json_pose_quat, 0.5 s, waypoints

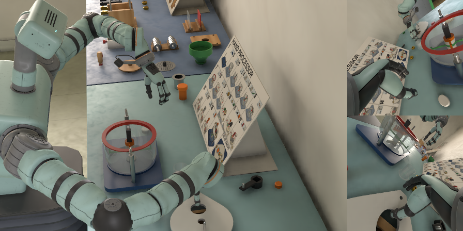R 531 -201 26, -1 6 -100, 0 100 6, 63, tips 13 1 104, 20 77 105, 5 77 105. L 466 152 142, 0 0 -100, -64 77 0, 40, tips 13 -13 105, 20 -66 106, 5 -65 106. Base. Camera 349 -1395 1082, 9 83 -55, 99 -13 -4
{"right": {"position": [0.531, -0.201, 0.026], "rotation": [0.004, 0.000, -1.000, -0.028], "gripper": 0.063, "thumb": [0.013, 0.001, 0.104], "index": [0.020, 0.077, 0.105], "middle": [0.005, 0.077, 0.105]}, "left": {"position": [0.466, 0.152, 0.142], "rotation": [0.002, 0.342, -0.940, 0.001], "gripper": 0.040, "thumb": [0.013, -0.013, 0.105], "index": [0.020, -0.066, 0.106], "middle": [0.005, -0.065, 0.106]}, "base": [0.000, 0.000, 0.000]}

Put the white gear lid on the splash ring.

{"right": {"position": [0.530, -0.201, 0.020], "rotation": [0.003, 0.000, -1.000, -0.029], "thumb": [0.013, 0.002, 0.105], "middle": [0.005, 0.076, 0.105]}, "left": {"gripper": 0.041, "thumb": [0.013, -0.012, 0.105], "middle": [0.005, -0.066, 0.106]}}
